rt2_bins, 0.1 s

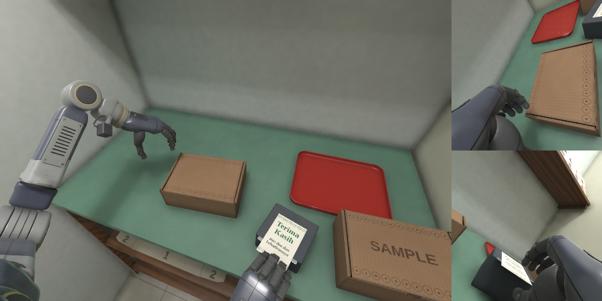R 336 -8 909, 74 -20 -64, 62 -16 76, 36, tips 15 22 125, 21 73 125, 5 73 125, -12 73 122, -28 76 110. L 519 376 981, 0 0 -100, -75 66 0, 71, tips 15 -3 125, 21 -88 125, 4 -89 125, -12 -90 122, -28 -89 109. Base. Camera 180 -17 1411, 65 31 -69, 38 -92 -6

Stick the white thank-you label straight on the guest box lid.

0 136 126 126 128 128 127 182 128 129 128 128 127 128 128 127 128 128 127 128 128 127 128 128 128 128 128 128 128 114 128 125 128 128 132 128 128 132 128 128 132 128 128 132 128 128 128 128
